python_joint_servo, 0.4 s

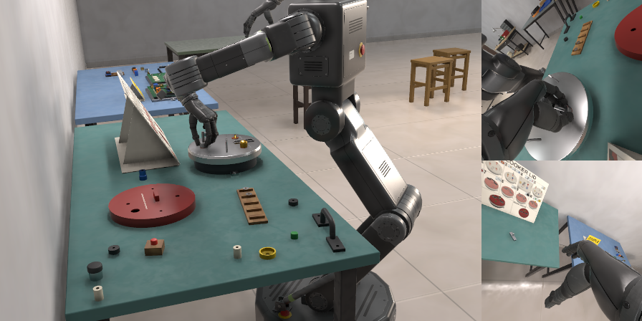R joints 73 83 -47 119 91 -78 16, 394 -346 358, 0 0 -100, 94 34 0, 96, tips 15 -12 123, 21 106 124, 4 106 125, -13 107 122, -28 104 102. L joints 69 45 -88 97 100 -105 -133, 332 240 84, -1 0 -100, 99 -13 -1, 16, tips 24 -31 124, 24 -65 125, 4 -60 124, -10 -41 57, -22 -40 52. Torso joints 350. Base. Camera -567 1634 609, 45 -82 -34, -88 -46 -5
right.servo_j([1.281, 1.447, -0.819, 2.072, 1.582, -1.365, 0.283])
right.gripper.move(0.096)
right.move_thumb(0.015, -0.012, 0.123)
right.move_index(0.021, 0.106, 0.124)
right.move_middle(0.004, 0.106, 0.125)
right.move_ring(-0.013, 0.107, 0.122)
right.move_little(-0.028, 0.104, 0.102)
left.servo_j([1.208, 0.784, -1.536, 1.692, 1.750, -1.829, -2.322])
left.gripper.move(0.016)
left.move_thumb(0.024, -0.031, 0.124)
left.move_index(0.024, -0.065, 0.125)
left.move_middle(0.004, -0.060, 0.124)
left.move_ring(-0.010, -0.041, 0.057)
left.move_little(-0.022, -0.040, 0.052)
torso.move(0.350)
base.move(0.000, 0.000, 0.000)

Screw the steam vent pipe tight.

right.servo_j([1.281, 1.447, -0.819, 2.071, 1.582, -1.364, 0.282])
left.servo_j([1.149, 0.886, -1.449, 1.682, 1.861, -1.670, -2.018])
left.gripper.move(0.028)
left.move_thumb(0.019, -0.024, 0.124)
left.move_index(0.024, -0.071, 0.125)
left.move_middle(0.005, -0.069, 0.124)
left.move_ring(-0.010, -0.041, 0.059)
left.move_little(-0.022, -0.040, 0.054)
